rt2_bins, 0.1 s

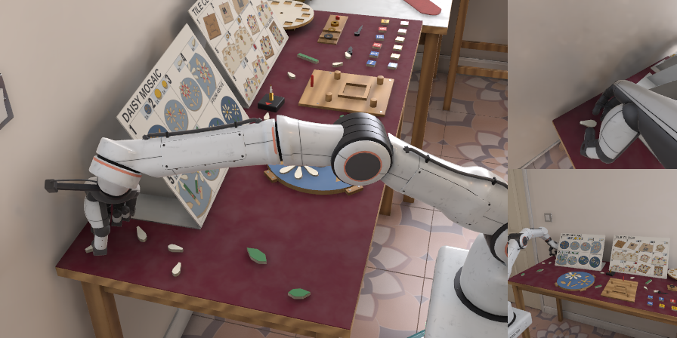R 858 181 15, 11 21 -97, 53 -84 -12, 19, tips 24 38 154, 24 95 156, 9 62 105, -14 57 94, -31 55 84. Base. Camera 214 1032 969, 26 -75 -61, -95 -31 -3

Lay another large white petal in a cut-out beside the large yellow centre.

0 128 128 127 127 128 128 218 128 128 128 128 128 128 128 128 128 128 128 128 128 128 128 128 128 128
